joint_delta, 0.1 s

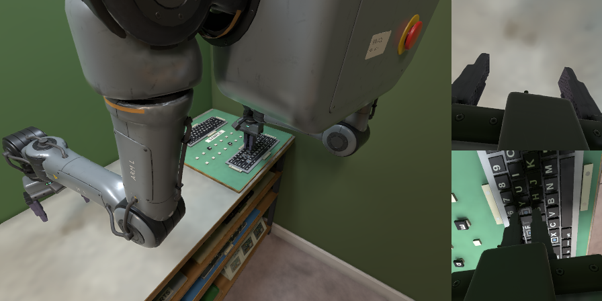R joints -12 1 -2 103 17 -92 62, 362 -260 50, 0 0 -100, -97 -23 0, 15. L joints 5 2 22 94 1 -100 -23, 433 409 104, 0 0 -100, 0 -100 0, 94. Torso joints 594. Base. Camera -187 342 606, 62 -53 -58, -65 -76 0

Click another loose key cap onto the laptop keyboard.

R503503497496500497501493 L500500500500500500500500 B500500500
